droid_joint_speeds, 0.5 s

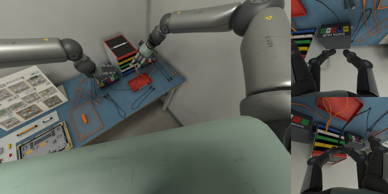R joints 101 28 -121 80 -34 15 5, 695 -76 245, 27 45 -85, -83 56 3, 5, tips 0 -14 143, 23 77 145, 0 9 144, -23 87 141. L joints 102 36 -118 107 -61 -28 79, 623 205 230, 52 9 -85, -20 98 -1, 18, tips 0 18 145, 23 -103 129, 0 -17 146, -23 -102 129. Torso joints 888. Base. Camera 121 -14 757, 47 -9 -88, -19 -98 0

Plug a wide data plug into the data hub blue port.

[-0.40, -0.33, 0.11, -0.10, 0.02, -0.81, 0.74, 1.00, 0.000, 0.000, 0.000, 0.000, 0.000, 0.000, 0.000, 0.000, 0.000, 0.000, 0.000, 0.000, 0.25, 0.41, 0.01, 0.13, 0.18, 0.31, -0.84, 0.85, 0.000, 0.000, 0.000, 0.000, 0.000, 0.000, 0.000, 0.000, 0.000, 0.000, 0.000, 0.000, 0.000, 0.000, 0.000, 0.000]
